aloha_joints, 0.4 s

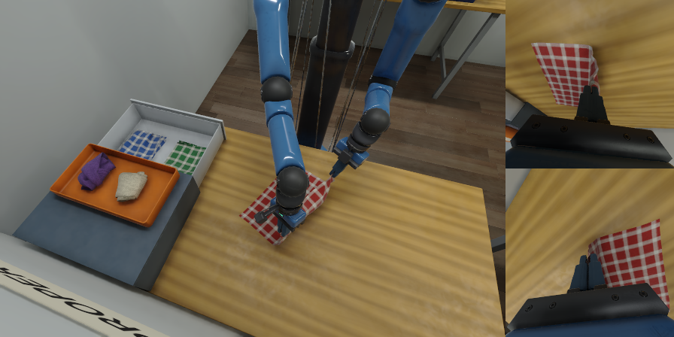R joints -25 40 57 -3 -85 -126, 652 34 139, 21 3 -98, -48 -87 -13, 6. L joints -5 -15 128 12 -95 -20, 396 141 139, 30 -23 -93, 47 88 -7, 2. Torso joints 748. Base. Camera 909 60 885, -49 -22 -84, -35 94 -4
[-0.088, -0.253, 2.237, 0.209, -1.654, -0.340, 0.02, -0.432, 0.689, 1.001, -0.056, -1.487, -2.193, 0.06, 0.748, 0.000, 0.000, 0.000]

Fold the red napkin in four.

[-0.358, -0.265, 2.227, -0.005, -1.636, -0.109, 0.03, -0.335, 0.567, 1.173, 0.086, -1.502, -2.287, 0.05, 0.748, 0.000, 0.000, 0.000]
